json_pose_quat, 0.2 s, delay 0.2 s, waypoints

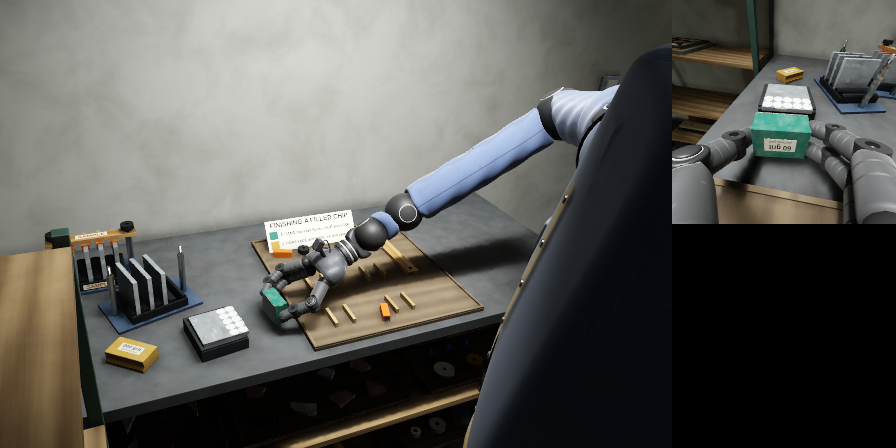R 688 -253 905, 45 77 -45, 86 -50 2, 62, tips 0 -47 176, 15 37 177, -15 37 177. Camera 97 611 1654, 41 -78 -46, -87 -49 5
{"arm": {"position": [0.688, -0.253, 0.905], "rotation": [0.256, -0.736, -0.428, -0.458], "gripper": 0.062, "thumb": [0.000, -0.047, 0.176], "index": [0.015, 0.037, 0.177], "middle": [-0.015, 0.037, 0.177]}}

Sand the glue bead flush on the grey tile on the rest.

{"arm": {"position": [0.688, -0.253, 0.902], "rotation": [0.251, -0.736, -0.431, -0.459], "gripper": 0.047, "thumb": [0.000, -0.026, 0.172], "index": [0.015, 0.022, 0.174], "middle": [-0.015, 0.022, 0.174]}}
